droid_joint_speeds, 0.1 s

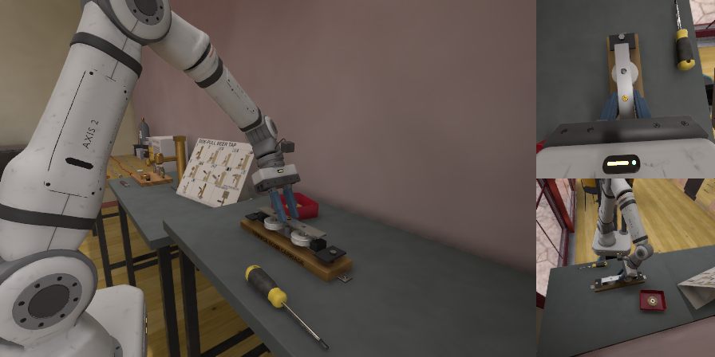R joints -30 19 109 -32 66 -57, 504 131 929, 12 -49 -86, -97 -23 0, 28. Torso joints 382. Camera 220 -402 1170, 39 89 -24, 92 -40 0

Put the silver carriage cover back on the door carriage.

[0.00, 0.00, 0.05, -0.01, -0.04, 0.03, 0.80, 0.000]
